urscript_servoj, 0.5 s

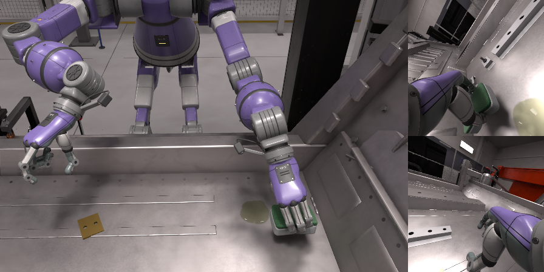R joints 121 32 -85 83 -154 81 -75, 751 -183 450, 40 1 -92, 68 -67 29, 39, tips 15 10 116, 15 84 116, 6 44 74, -10 40 66. L joints 94 16 -13 48 2 -56 -2, 787 339 341, 11 33 -94, -99 -1 -12, 45, tips 16 -16 125, 21 -76 126, 4 -74 126, -13 -71 122. Torso joints 193. Camera 1277 127 947, -80 2 -60, 2 100 0
servoj([2.1109, 0.5504, -1.4910, 1.4469, -2.6827, 1.4126, -1.3176]) # right
rq_move(151) # right
set_thumb([0.015, 0.010, 0.116]) # right
set_index([0.015, 0.084, 0.116]) # right
set_middle([0.006, 0.044, 0.074]) # right
set_ring([-0.010, 0.040, 0.066]) # right
servoj([1.6427, 0.2759, -0.2235, 0.8339, 0.0415, -0.9740, -0.0420]) # left
rq_move(137) # left
set_thumb([0.016, -0.016, 0.125]) # left
set_index([0.021, -0.076, 0.126]) # left
set_middle([0.004, -0.074, 0.126]) # left
set_ring([-0.013, -0.071, 0.122]) # left
set_torso([0.193])

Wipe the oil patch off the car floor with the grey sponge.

rq_move(150) # right
set_thumb([0.015, 0.009, 0.115]) # right
set_index([0.015, 0.084, 0.117]) # right
set_middle([0.006, 0.043, 0.074]) # right
servoj([1.5257, 0.1997, -0.2610, 0.9806, -0.0638, -1.0267, 0.0825]) # left
rq_move(176) # left
set_thumb([0.016, -0.023, 0.124]) # left
set_index([0.021, -0.073, 0.125]) # left
set_middle([0.004, -0.072, 0.125]) # left
set_ring([-0.013, -0.069, 0.122]) # left
